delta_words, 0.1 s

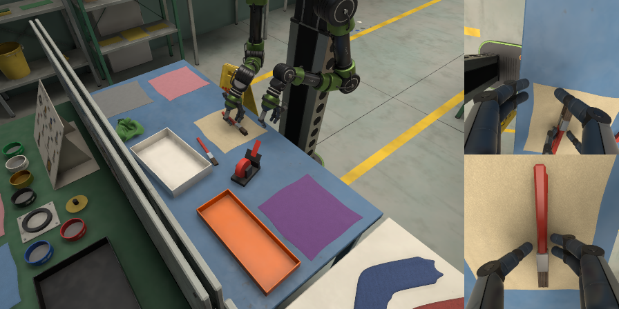R -19 915 1111, 0 100 0, 77 0 63, 28, tips 0 -23 145, 12 22 147, -12 22 147. L 142 867 1036, 0 100 0, -76 0 -65, 39, tips 0 29 145, 12 -28 146, -12 -28 146. Base. Camera 944, -2 72 69, 100 3 0

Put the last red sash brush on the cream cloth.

R right 0 open 3t500499500i500502500m500501500 L right 0i500501500m500500500 B500500500
